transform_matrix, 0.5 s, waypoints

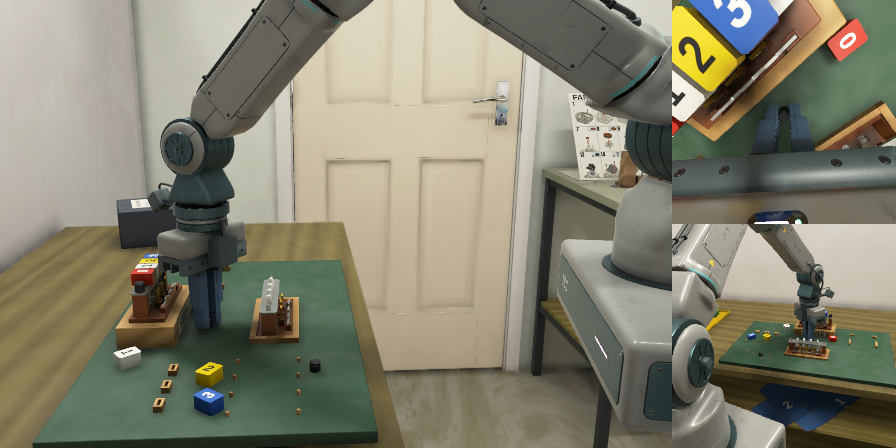R 635 24 29, 0 0 -100, -43 -90 0, 11. Base. Camera 347 778 354, 15 -96 -25, -99 -15 0
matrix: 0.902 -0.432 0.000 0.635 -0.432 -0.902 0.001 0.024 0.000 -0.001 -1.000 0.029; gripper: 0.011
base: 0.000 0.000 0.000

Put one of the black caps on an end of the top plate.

matrix: 0.799 -0.602 0.001 0.614 -0.602 -0.799 0.001 0.031 0.000 -0.001 -1.000 0.064; gripper: 0.000
